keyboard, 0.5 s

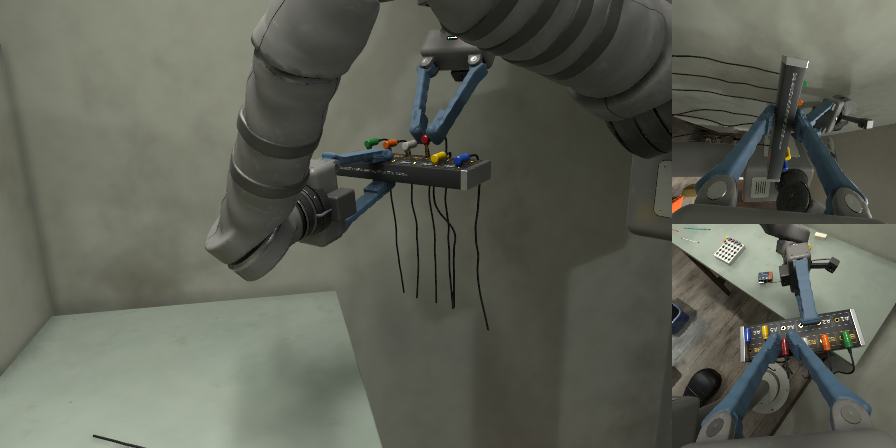R 121 102 787, -40 76 -50, -78 0 63, 9. L 54 153 784, 63 -11 77, -7 -99 -9, 24. Camera 417, -1 28 96, 100 5 0

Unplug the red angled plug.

R> x9 L> r2 x24
